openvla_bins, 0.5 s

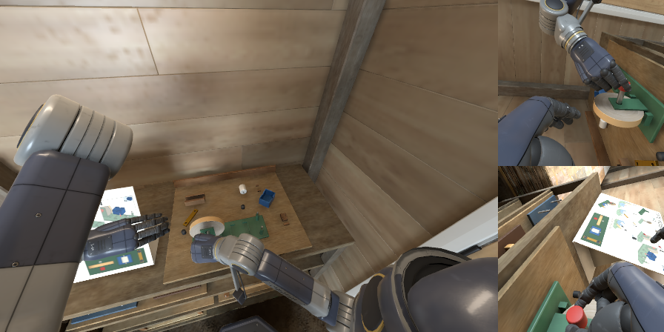R -138 271 562, -12 20 97, -98 13 -14, 9, tips 16 31 124, 17 63 125, 6 45 63, -10 43 56, -22 41 51. L -295 190 477, 9 6 99, -98 18 8, 96, tips 15 12 123, 21 -106 124, 4 -106 125, -13 -107 122, -28 -104 102. Base. Camera 1513, 0 -75 -66

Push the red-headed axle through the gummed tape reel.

126 122 135 128 128 128 0 128 128 128 128 128 128 128 128 128 128 128 128 128 128 128 128 128 128 128 128 128 255 128 128 128 128 128 128 128 128 128 128 128 128 128 128 128 128 128 128
